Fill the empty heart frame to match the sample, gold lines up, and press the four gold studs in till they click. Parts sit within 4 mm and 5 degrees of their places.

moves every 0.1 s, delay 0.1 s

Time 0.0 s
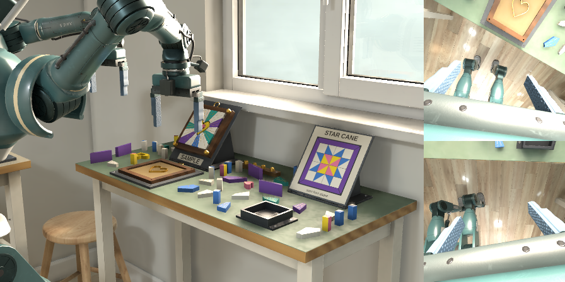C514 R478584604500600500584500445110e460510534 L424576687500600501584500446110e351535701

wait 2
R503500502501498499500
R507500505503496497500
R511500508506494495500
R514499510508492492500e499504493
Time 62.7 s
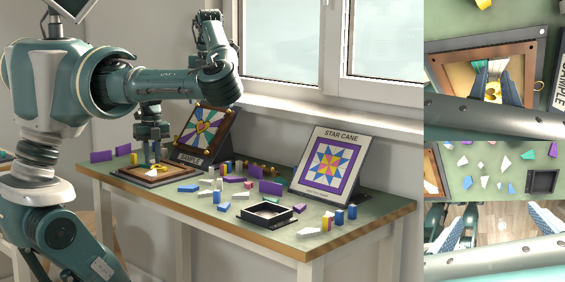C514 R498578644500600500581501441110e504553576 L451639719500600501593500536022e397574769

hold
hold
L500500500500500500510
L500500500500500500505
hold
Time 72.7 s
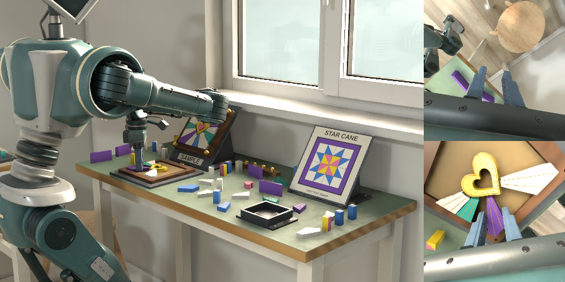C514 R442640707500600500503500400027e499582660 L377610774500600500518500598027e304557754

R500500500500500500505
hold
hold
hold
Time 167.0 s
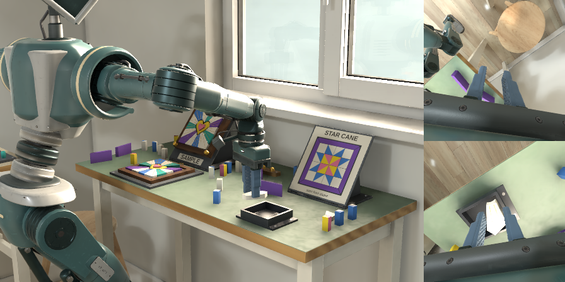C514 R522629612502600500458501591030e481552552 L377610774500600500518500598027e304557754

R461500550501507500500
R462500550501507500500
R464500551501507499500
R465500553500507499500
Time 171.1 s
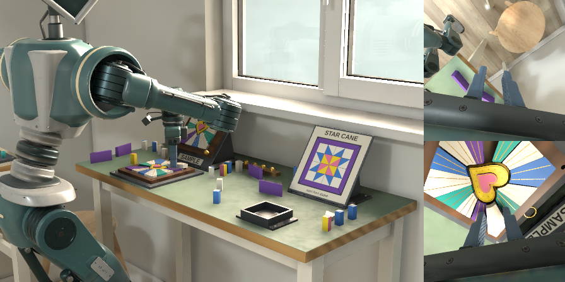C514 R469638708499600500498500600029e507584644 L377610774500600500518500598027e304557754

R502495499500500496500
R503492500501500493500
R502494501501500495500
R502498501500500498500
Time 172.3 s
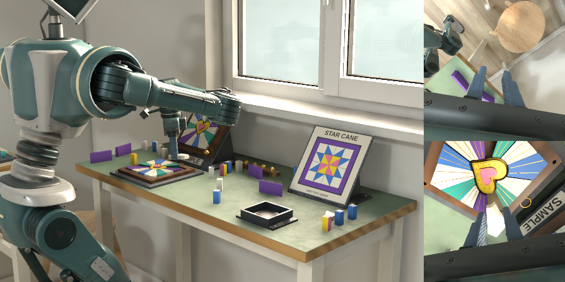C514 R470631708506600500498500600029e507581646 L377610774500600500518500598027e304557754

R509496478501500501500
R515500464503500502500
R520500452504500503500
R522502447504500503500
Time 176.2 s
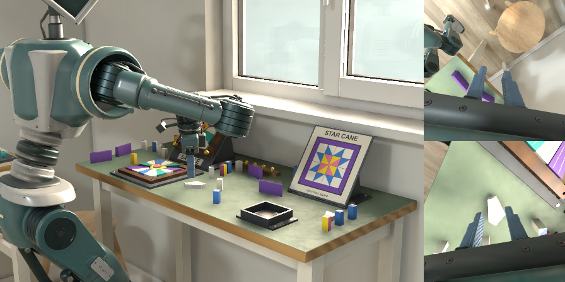C514 R484635674500600505497495600037e512578602 L377610774500600500518500598027e304557754

R501511501497499500500
R500516500
R500514500
R500509500
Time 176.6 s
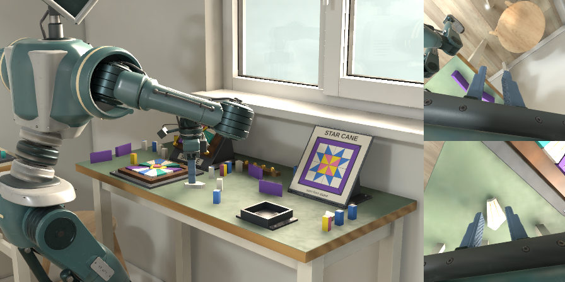C514 R484641674500600500496500600037e512580605 L377610774500600500518500598027e304557754

R500505500
hold
hold
R500500500499501500496
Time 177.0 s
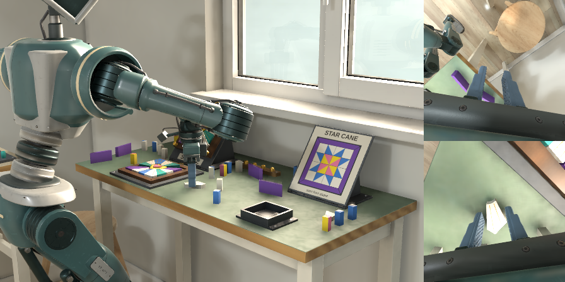C514 R484643674500600500496500600037e512581605 L377610774500600500518500598027e304557754

hold
R500500500500500500496
R500500500501500500496
hold
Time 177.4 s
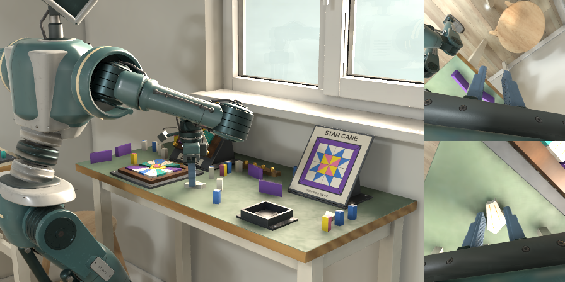C514 R484643674500600500496500600032e512581605 L377610774500600500518500598027e304557754

R500500500500500500496
hold
R500500500500500500496
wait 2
R500500500500500500510
R500500500500500500504
hold
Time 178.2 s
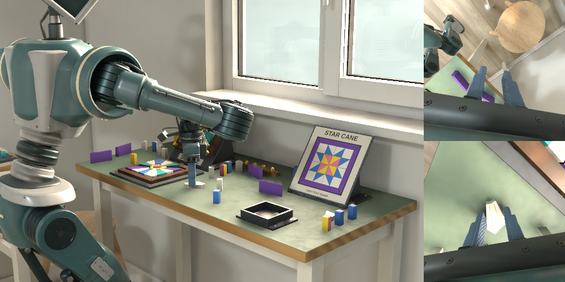C514 R484643674500600500496500600034e512581605 L377610774500600500518500598027e304557754

hold
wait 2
R500501500
R500501500500500500496
R500501500
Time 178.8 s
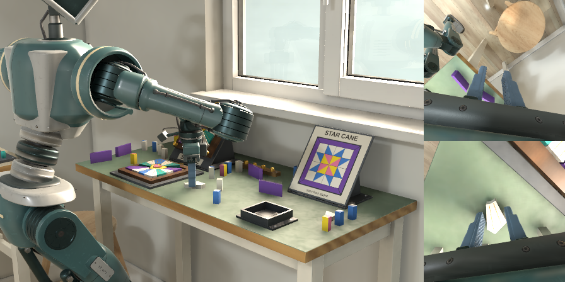C514 R484643674500600500496500600035e512581605 L377610774500600500518500598027e304557754

R500500500500500500496
hold
R500500500500500500496
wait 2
R500495500
R500488500
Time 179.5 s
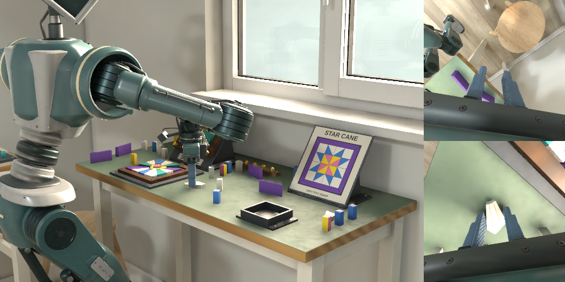C514 R484643674500600500496500600031e512581605 L377610774500600500518500598027e304557754

R499480502
R498475505
R494475514500500499500
R490479525500500498500
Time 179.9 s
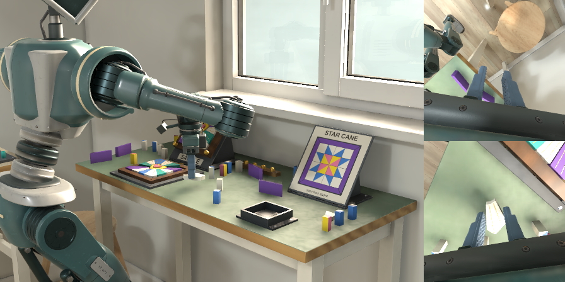C514 R484635675500600500496500600031e513579606 L377610774500600500518500598027e304557754

R485487537500500498500e501500548
R481495546501501497500e497502556
R479500549502501497500
R479502547502501497500
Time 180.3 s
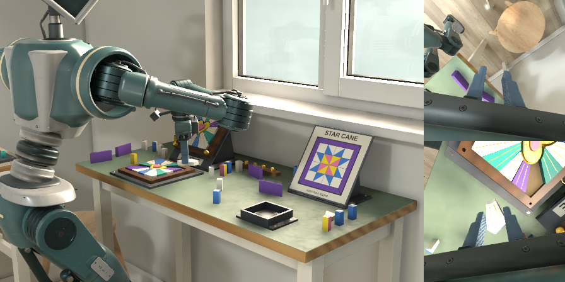C514 R478629690503600501497500600031e513579625 L377610774500600500518500598027e304557754

R483508538
R488514527501500498500
R494515514
R498512506
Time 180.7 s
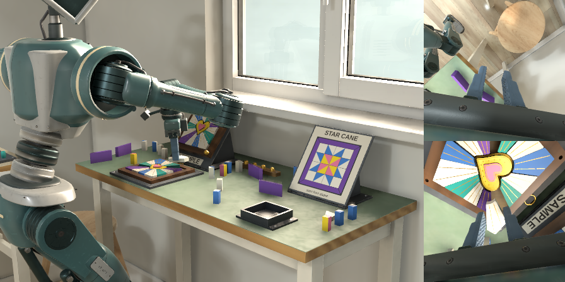C514 R470632707507600501498499600031e508582644 L377610774500600500518500598027e304557754

R500507501
hold
R500500500
hold
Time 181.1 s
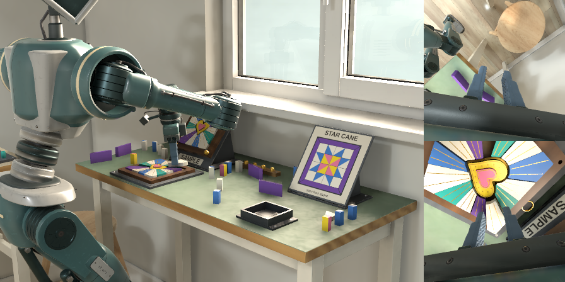C514 R470636708507600502498498600031e507583645 L377610774500600500518500598027e304557754

hold
R500502500
R500504500
R500506500
R499506500500500499500
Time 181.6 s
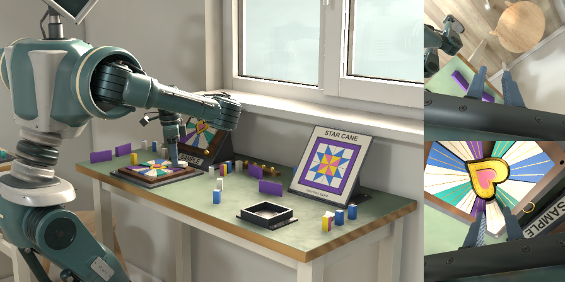C514 R470637708507600502498498600031e507584645 L377610774500600500518500598027e304557754

R498504500
R498502500
R498501500
R497500500500500501500
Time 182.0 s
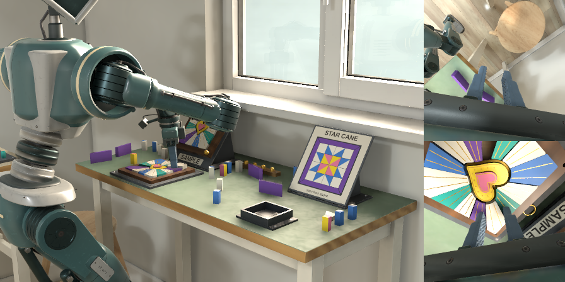C514 R469639708508600502498498600031e506584645 L377610774500600500518500598027e304557754

R498500500500500504500
R499501500500500507500
R500501499500500506506
R500501499500500503500
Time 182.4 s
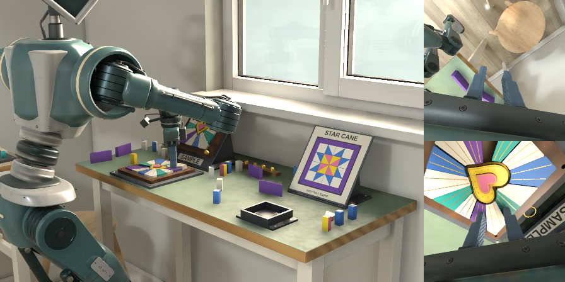C514 R469639708501600502498498600030e506585644 L377610774500600500518500598027e304557754

hold
hold
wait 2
R500500500500500500510
R500500500500500500505
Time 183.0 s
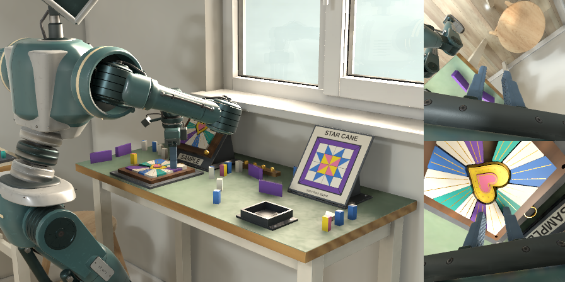C514 R469639708500600502498498600030e507585643 L377610774500600500518500598027e304557754

hold
hold
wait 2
R502494498
R506487495500499500500
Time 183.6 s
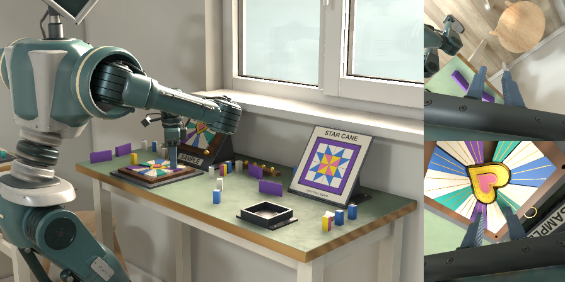C514 R469639708500600502498498600035e507585643 L377610774500600500518500598027e304557754

R515483487500496500500
R524483477500492500496
R534489466499489500500
R542495460499488501497
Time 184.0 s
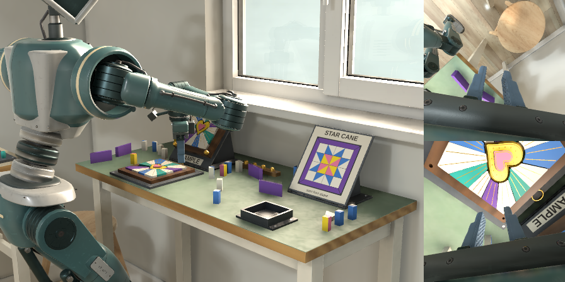C514 R477632701500600502490498599031e510581635 L377610774500600500518500598027e304557754

R545499457499487501500
R545501456499487500500
R546501456499487500500
R546500456500486500500
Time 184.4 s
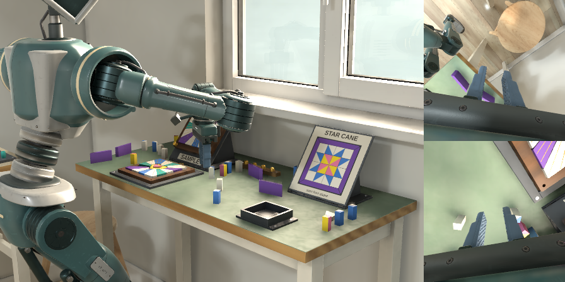C514 R494631684499600501473498596030e514576611 L377610774500600500518500598027e304557754

R546500455500486500500e491484450
R545500455499486500500e489484455
R546500456499486500500e488485462
R546500456499486500500
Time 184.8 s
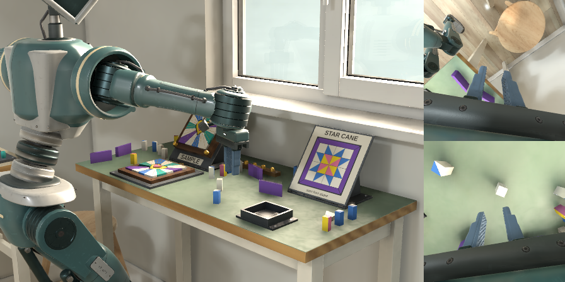C514 R513631664499600501454498589030e510570589 L377610774500600500518500598027e304557754

R546500456500487500500
R546500456500487500500
R546500456500486499500
R547500456499486499500
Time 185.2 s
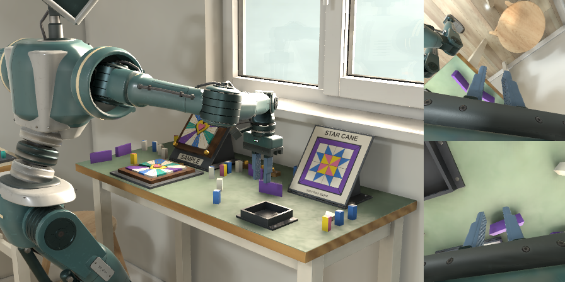C514 R536631642499600501436499576030e504565577 L377610774500600500518500598027e304558754

R546500456499486500500
R546501456500486500500
R546501456500486499500
R545501457500486499500
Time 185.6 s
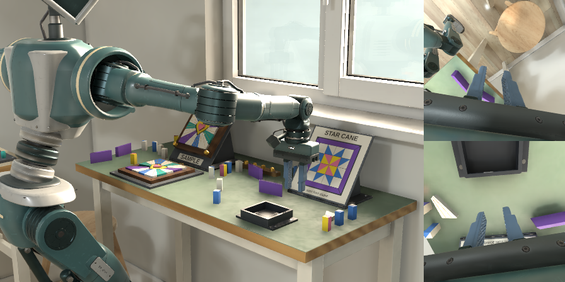C514 R556631623499600501421499562030e502564573 L377610774500600500518500598027e304558754

R539502464499488500500
R532505471499491500500
R520507483500494499500
R510509491500496499500
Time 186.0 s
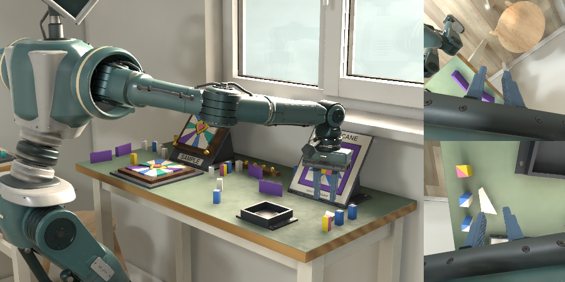C514 R571633608499600500413499549030e504566576 L377610774500600500518500598027e304558754

hold
hold
R500501501
hold
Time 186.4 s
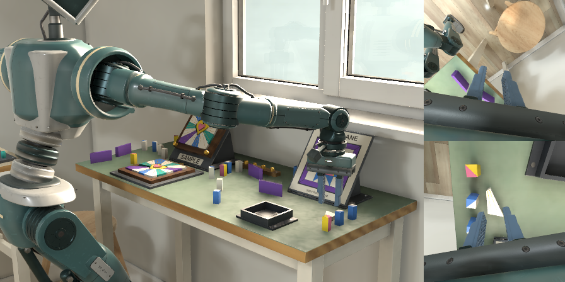C514 R573634606500600500412500547030e505567578 L377610774500600500518500598027e304558754

R500501500
R500504499
R501509498
R501515498
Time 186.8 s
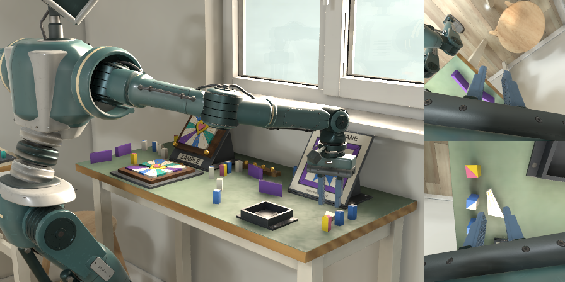C514 R573636606500600500412500547030e505567578 L377610774500600500518500598027e304558754

R501517499
R500514500
R500509500e502499503
R500504500
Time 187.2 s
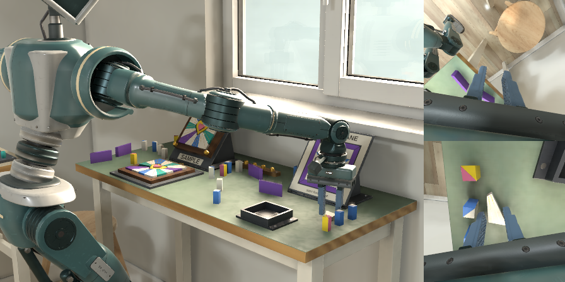C514 R573642606500600500412500547030e506569579 L377610774500600500518500598027e304558754

hold
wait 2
R500500500500500500496
hold
R500500500500500500496
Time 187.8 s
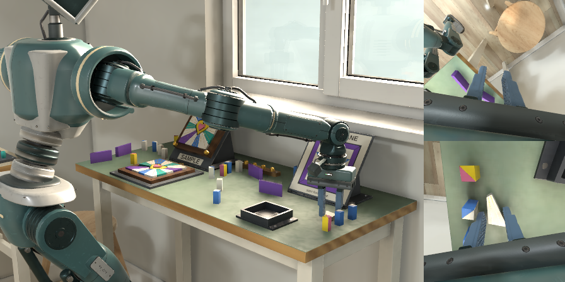C514 R573643606500600500412500547029e506568580 L377610774500600500518500598027e304557754

R500500501500500500496
hold
R500500500500500500496
hold
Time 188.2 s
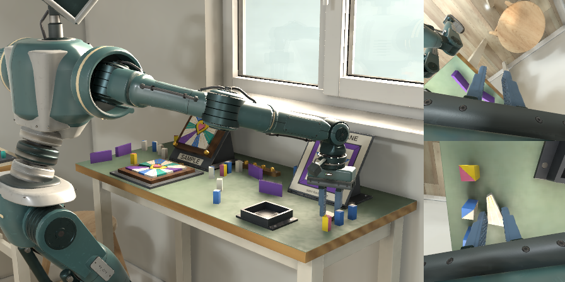C514 R573643606500600500412500547026e506568580 L377610774500600500518500598027e304557754

hold
R500493500
R500485501
R498477502500499500500
R494473506500498500500
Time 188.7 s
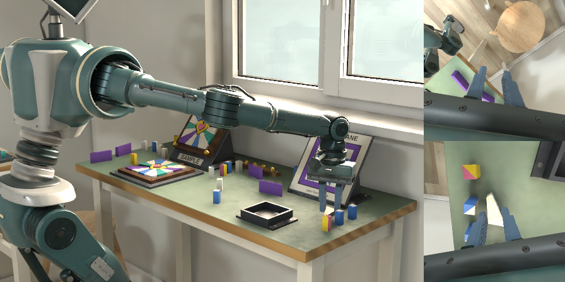C514 R573639606500600500411500547026e506567579 L377610774500600500518500598027e304557754

R484476516500494500500
R474482526500490500500
R464490536500486500500
R458497543501483500500
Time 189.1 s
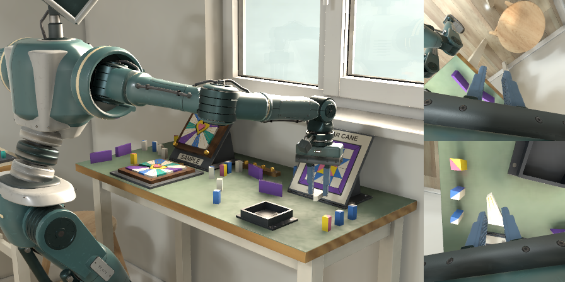C514 R565629614501600500407501536026e503564574 L377610774500600500518500598027e304557754

R455501545501482501500
R455501545501482501500
R454500546501482501500
R454500546501482500500
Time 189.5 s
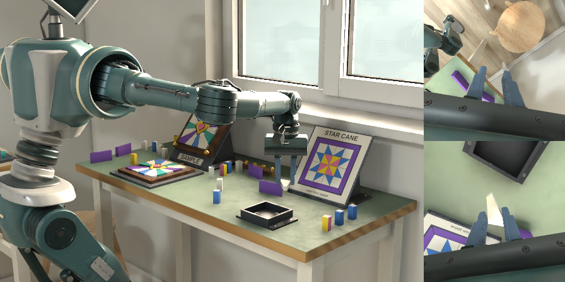C514 R545629634501600501401501510025e502564573 L377610774500600500518500598027e304557754

R454500545501482500500
R453500544500482501500e512505521
R453500544500482501500
R453500543501482500500
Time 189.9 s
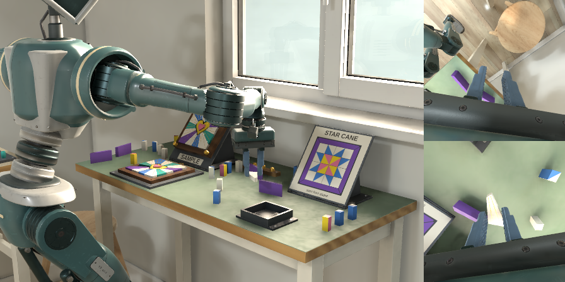C514 R525629654500600501401500483025e506566580 L377610774500600500518500598027e304557754

R452500542501483500500
R452500542501483501500
R451500541501482501500
R450500540501482501500e509507547
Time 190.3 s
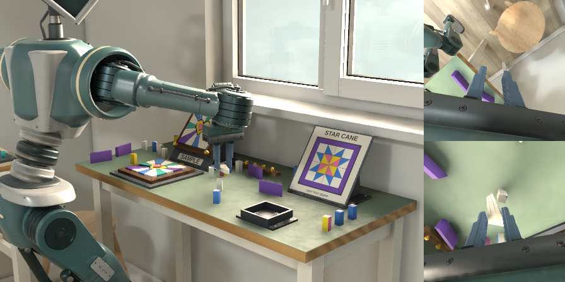C514 R505629673499600502409500458025e512571595 L377610774500600500518500598027e304558754

R449499539500482500500e506508553
R449499538500482500500e502509555
R448500537501482501500
R447500535501482501500
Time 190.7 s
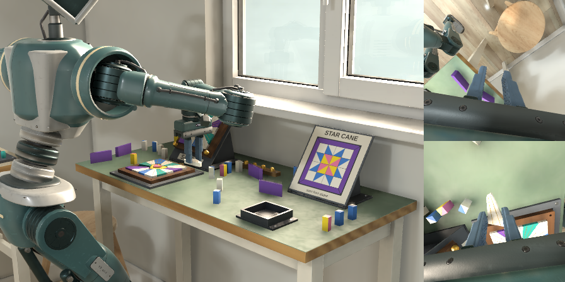C514 R485629688499600502422500437025e515575617 L377610774500600500518500598027e304557754

R446500534501483500500
R445500533501483500500
R445500531501482501500
R447501528501483501500
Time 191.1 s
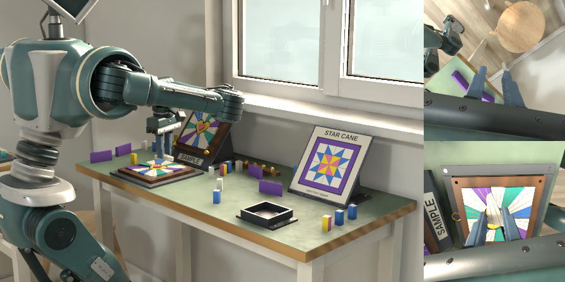C514 R459629705498600502444501417025e509578643 L377610774500600500518500598027e304558754

R455507522501486501500
R466513516500490501500
R481515509500494500500
R492513503
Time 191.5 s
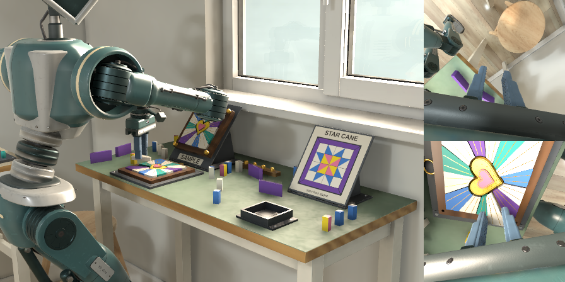C514 R443632713496600502460500409025e499581661 L377610774500600500518500598027e304558754

R498508501
hold
hold
hold
R500501499500500501500
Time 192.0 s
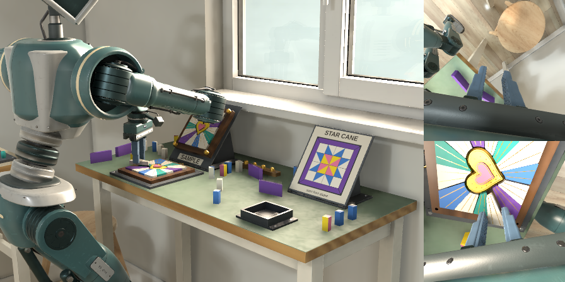C514 R440636714497600502462501408025e497582662 L377610774500600500518500598027e304558754

R500502499
R500502499
R500503499
R500505500
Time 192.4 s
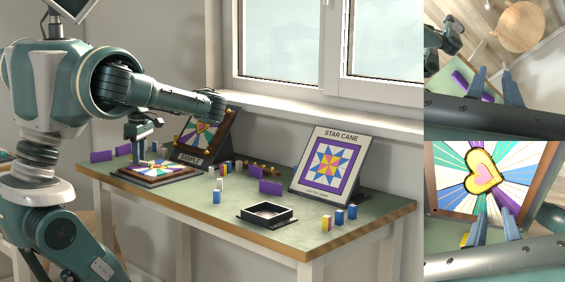C514 R440637714496600502462500408025e497583662 L377610774500600500518500598027e304558754

R500506500
R501504500500500501500
R502502499
R503500499
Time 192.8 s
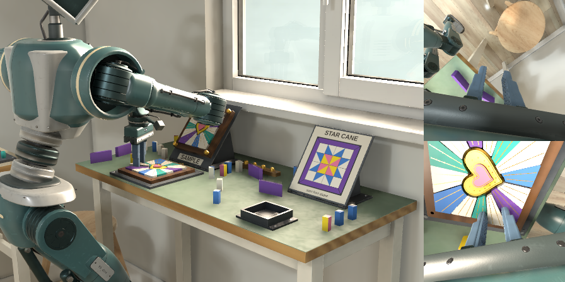C514 R441639713495600502462500408025e497584661 L377610774500600500518500598027e304558754

R502500499500499499500
R501501500499500497500
R500501500498500495500
R500501500498500495500
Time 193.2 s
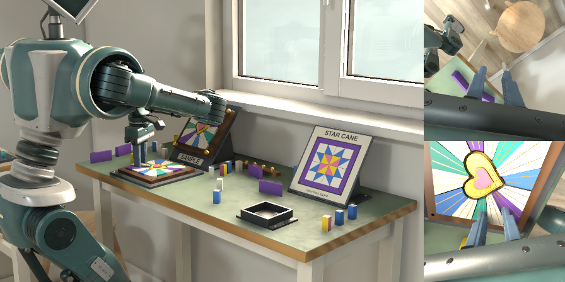C514 R441639713497600501462500408025e497584661 L377610774500600500518500598027e304558754

R500501500499500497500
hold
hold
R500501500500500500510
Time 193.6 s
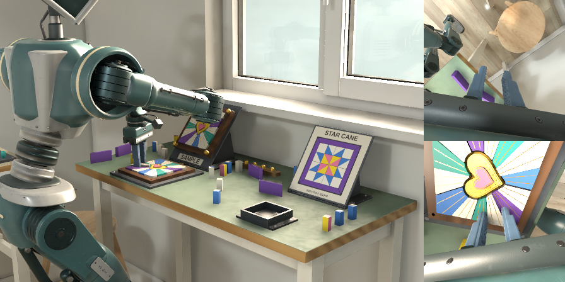C514 R441639713502600499462500407025e496583663 L377610774500600500518500598027e304558754

R500501500500500500505
hold
hold
hold
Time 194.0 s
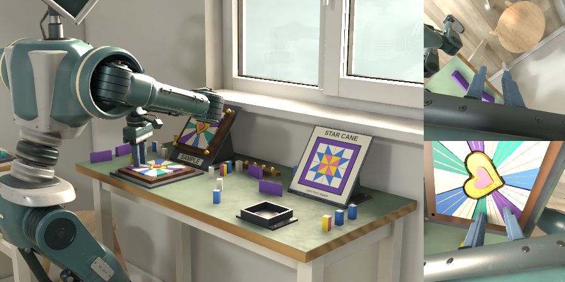C514 R441639713502600499462500407030e496583663 L377610774500600500518500598027e304558754

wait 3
R502495500
R505488498500499500500
R516482492500496499500
R529482485500493499496
R544488481499490499500
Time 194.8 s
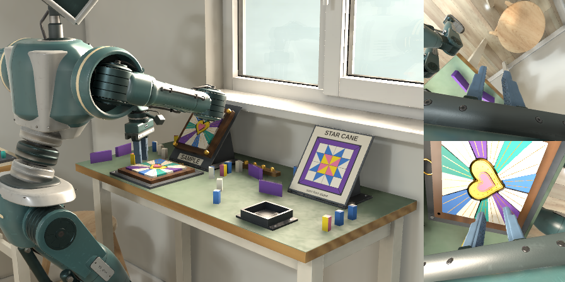C514 R444635712502600499464500407030e499580662 L377610774500600500518500598027e304558754

R555496478499488499496
R561500480499487499495
R562500483499487499500
R564500488499487498500
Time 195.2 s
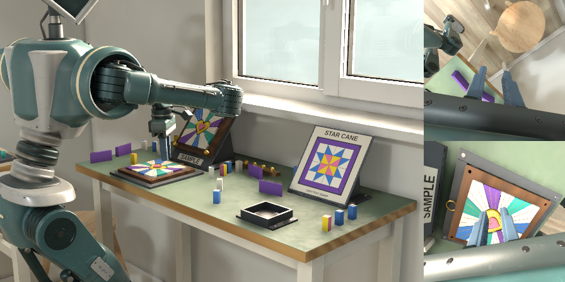C514 R467631703504600500481500402021e510575644 L377610774500600500518500598027e304558754

R565500492499487498500
R565500498500487498500
R565500502500486499500
R565500507500486498500
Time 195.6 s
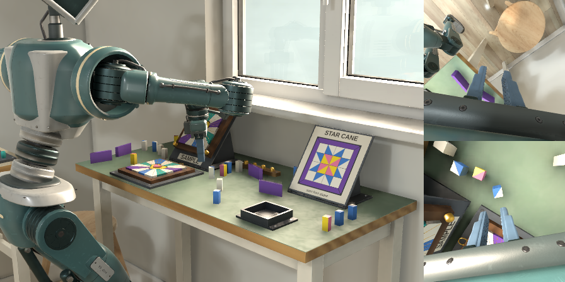C514 R491631699506600500498500400021e515570628 L377610774500600500518500598027e304558754

R564500511500486498500
R562500516500487498500
R559501519500487498500
R549502519500489498500
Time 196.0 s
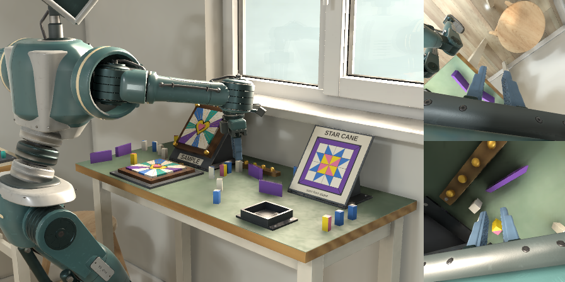C514 R519631702507600501518500402021e515568628 L377610774500600500518500598027e304558754

R536504516501492499500
R520507510501495499500
R508509505
R501506503500499499500
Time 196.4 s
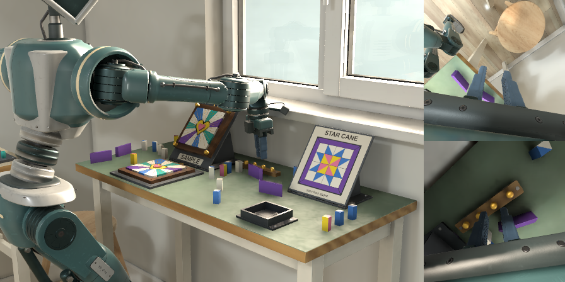C514 R539633709508600503532500405021e513569636 L377610774500600500518500598027e304558754

hold
hold
hold
R500500500
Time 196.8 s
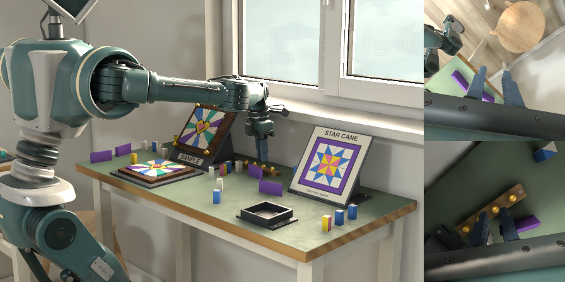C514 R540635709509600503533500406021e513570637 L377610774500600500518500598027e304558754

R500501500
R501504500
R502508499
R501512500
R500514500
